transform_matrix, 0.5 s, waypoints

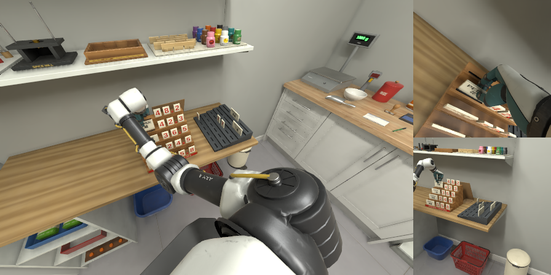R 674 -209 225, 4 -1 -100, 95 -30 5, 2, tips 14 38 124, 23 55 126, 6 55 125, -10 42 56, -22 41 51. Base. Head -45 46. Camera 52 -59 686, 49 -49 -72, -70 -71 0
matrix: 0.304 0.952 0.044 0.674 0.953 -0.304 -0.014 -0.209 0.000 0.046 -0.999 0.225; gripper: 0.002; thumb: 0.014 0.038 0.124; index: 0.023 0.055 0.126; middle: 0.006 0.055 0.125; ring: -0.010 0.042 0.056; little: -0.022 0.041 0.051
base: 0.000 0.000 0.000
head: -0.781 0.798

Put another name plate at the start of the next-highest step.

matrix: 0.297 0.953 0.060 0.674 0.955 -0.296 -0.023 -0.207 -0.004 0.064 -0.998 0.223; gripper: 0.000; thumb: 0.017 0.049 0.120; index: 0.023 0.049 0.123; middle: 0.006 0.049 0.123; ring: -0.011 0.042 0.056; little: -0.021 0.040 0.051
head: -0.779 0.798
